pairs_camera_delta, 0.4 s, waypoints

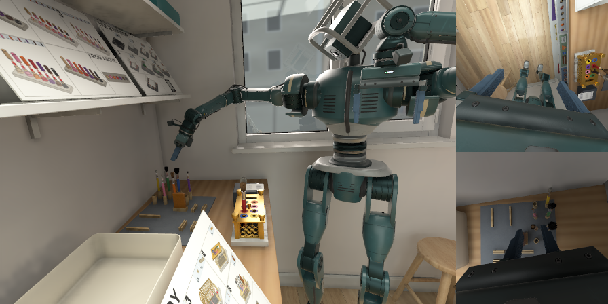R -247 24 1097, -44 87 22, 1 -24 97, 36. L 382 -82 576, 6 97 24, -84 -8 54, 110. Base. Camera 517, -6 -97 -24

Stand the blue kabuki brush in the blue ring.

R: position x=-7 y=+30 z=+60 rotation rx=+0.8 ry=+8.9 rz=+2.2 | L: position x=+0 y=+0 z=+0 | base forward=+0 left=+0 turn_left=+0.0
